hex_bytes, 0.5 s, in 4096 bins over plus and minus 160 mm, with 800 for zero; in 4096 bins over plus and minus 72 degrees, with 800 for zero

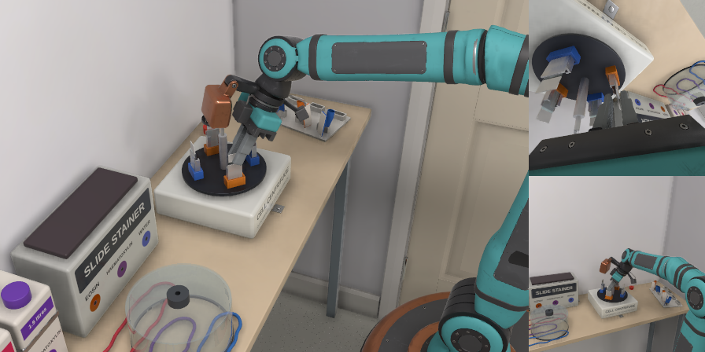R -60 790 1115, -44 88 -19, 39 0 -92, 15. Camera 943, 0 60 80, 100 0 0

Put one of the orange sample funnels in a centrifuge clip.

7E58006D3800800800DD1
